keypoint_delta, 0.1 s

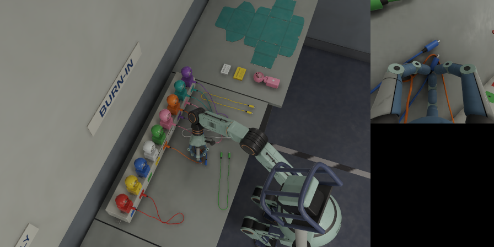R -10 1860 790, 0 80 -59, -87 -29 -40, 9, tips 0 -13 132, 11 7 133, -11 7 132. Base. Camera 1868, -4 88 47, 100 4 0

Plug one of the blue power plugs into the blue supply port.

R499503499492497496508503503t500501501i498498498m503498500 B500500500
